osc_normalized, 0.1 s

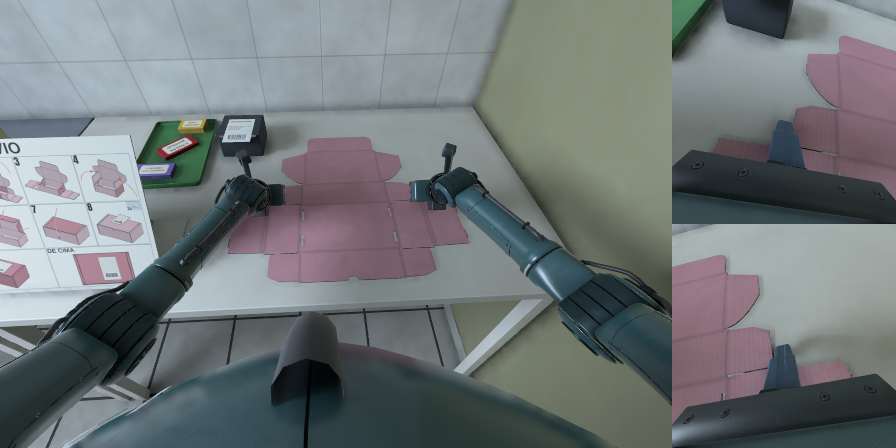R 676 -267 843, 70 -3 -72, -1 -100 3, 0. L 684 132 843, 71 -1 -71, 0 -100 2, 0. Base. Head -4 49. Camera 107 -5 1396, 65 -4 -76, -6 -100 0

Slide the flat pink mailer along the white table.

[0.001, 0.002, -0.008, 0.000, 0.000, 0.000, 1.00, 0.001, -0.002, -0.012, 0.001, -0.006, 0.000, 1.00, 0.000, 0.000, 0.000, 0.000, 0.000]
